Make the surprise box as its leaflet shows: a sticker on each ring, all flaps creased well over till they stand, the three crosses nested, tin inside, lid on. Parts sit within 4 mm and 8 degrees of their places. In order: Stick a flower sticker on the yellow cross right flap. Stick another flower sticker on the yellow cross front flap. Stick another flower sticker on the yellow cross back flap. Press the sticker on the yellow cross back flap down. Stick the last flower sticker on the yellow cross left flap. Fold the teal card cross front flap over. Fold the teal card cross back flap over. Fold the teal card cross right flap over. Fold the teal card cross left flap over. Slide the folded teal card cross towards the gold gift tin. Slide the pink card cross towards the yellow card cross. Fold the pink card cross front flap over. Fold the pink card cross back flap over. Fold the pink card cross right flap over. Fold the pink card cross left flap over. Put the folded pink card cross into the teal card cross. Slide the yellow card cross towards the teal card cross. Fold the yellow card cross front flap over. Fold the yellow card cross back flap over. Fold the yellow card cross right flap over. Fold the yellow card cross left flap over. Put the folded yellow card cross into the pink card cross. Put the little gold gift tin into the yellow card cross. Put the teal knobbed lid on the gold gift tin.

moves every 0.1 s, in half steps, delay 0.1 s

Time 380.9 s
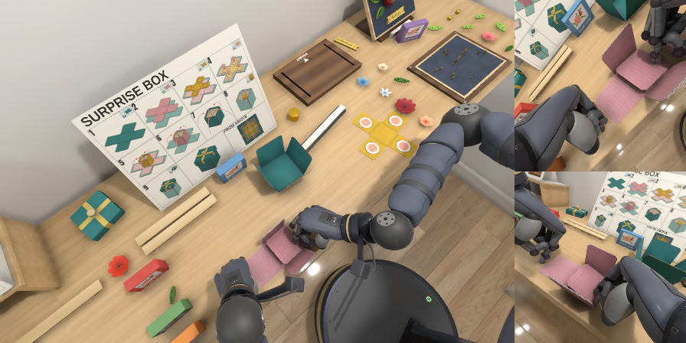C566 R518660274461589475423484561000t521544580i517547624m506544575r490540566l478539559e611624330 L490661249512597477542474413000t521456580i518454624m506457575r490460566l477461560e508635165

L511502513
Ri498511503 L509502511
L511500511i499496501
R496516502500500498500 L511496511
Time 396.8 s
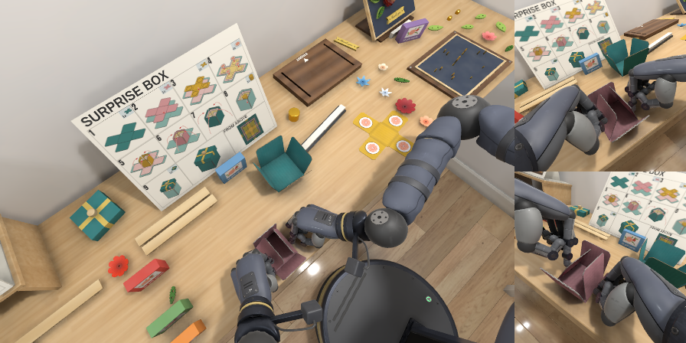C566 R516661274463589474421485560000t521544580i517548624m506544575r490540566l478539559e608619332 L502653261528591530549513414000t521456580i518454624m506457575r490460566l477461560e521646156

R506502506 L513508507510496497500
R509502507 L515510513i499498501
R506500506e506494506 L515514515
Re500494502 L515518513
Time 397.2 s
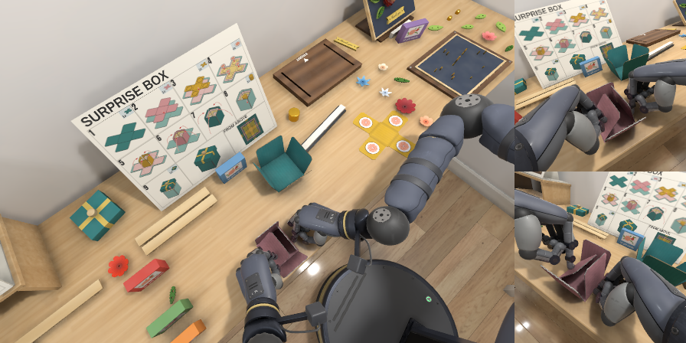C566 R518661275463589474421484560000t521544580i517548624m506544575r490540566l478539559e610619333 L504655263529589534551516415000t521456581i517452625m506457575r490460566l477461560e524648156

L513522509
L509520507i500501500
L504512504
L502502502
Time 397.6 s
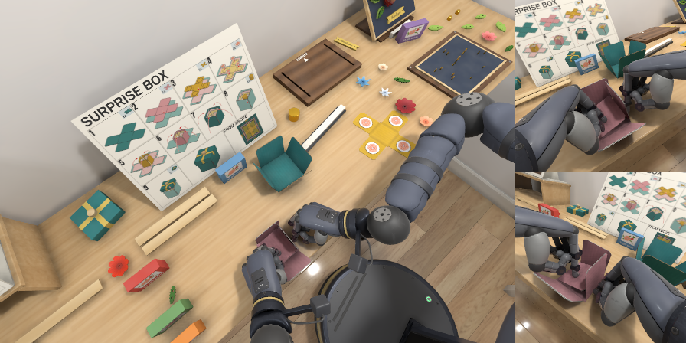C566 R518661275463589474421484560000t521544580i517548624m506544575r490540566l478539559e610618333 L506659265529589534551516415000t521456581i517451625m506457575r490460566l477461560e527650157

hold
Li500499500
hold
hold
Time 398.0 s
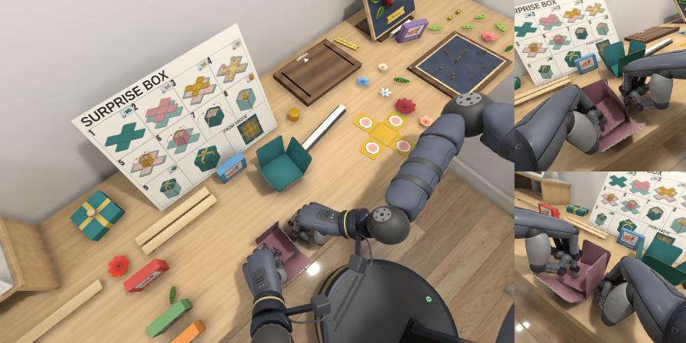C566 R518661275463589474421485560000t521544580i517548624m506544575r490540566l478539559e610619333 L506659265529589534551516415000t521456581i517453624m506457575r490460566l477461560e527650157

Li499497501
hold
hold
hold
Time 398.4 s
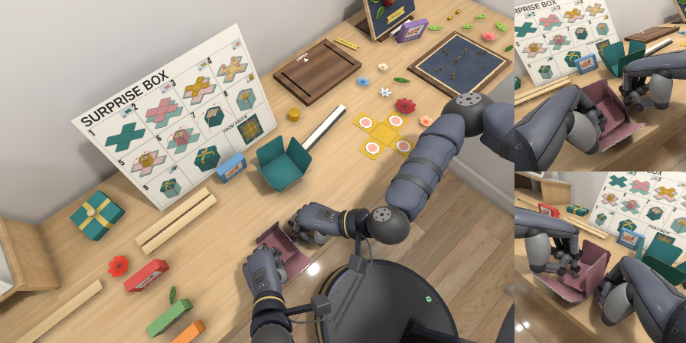C566 R518661275463589474421485560000t521544580i517548624m506544575r490540566l478539559e610619333 L506659265529589534551516415000t521456581i517451625m506457575r490460566l477461560e527650157

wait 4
L498488498
L494476494
L487468487i500501500
L479466482498500500500
